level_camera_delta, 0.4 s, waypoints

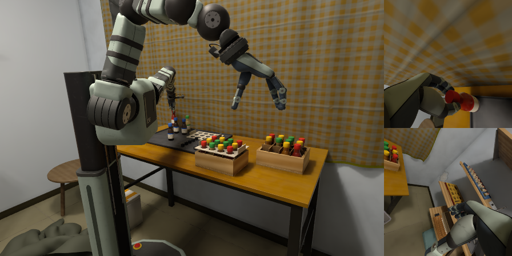R 144 92 508, 0 100 0, 99 0 -10, 81, tips 13 -10 103, 18 89 104, 3 90 105, -11 90 102. L -158 332 1712, 0 100 1, 15 1 -99, 21, tips 12 -21 104, 20 -55 105, 6 -54 105, -8 -34 50. Base. Camera 472, -1 27 96, 100 4 0

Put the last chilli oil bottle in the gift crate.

R500501499500500500500 L527422461499500499485t501486496i499507499m499505498r500499498 B500499500
